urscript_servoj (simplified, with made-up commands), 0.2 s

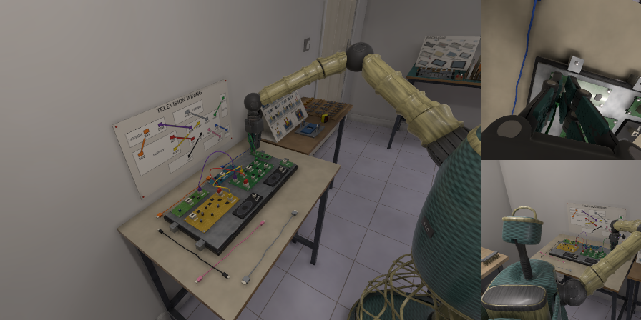R joints 135 53 27 90 118 68 132, 767 -524 77, 0 1 -100, -90 43 1, 8. Torso joints 518. Base. Camera 584 549 718, 20 -81 -55, -98 -20 -7
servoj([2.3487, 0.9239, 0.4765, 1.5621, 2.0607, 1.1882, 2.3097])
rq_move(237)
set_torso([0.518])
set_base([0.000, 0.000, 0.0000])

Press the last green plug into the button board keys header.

servoj([2.3519, 0.9259, 0.4694, 1.5631, 2.0541, 1.1930, 2.3099])
rq_move(242)
set_base([0.000, 0.000, 0.0002])
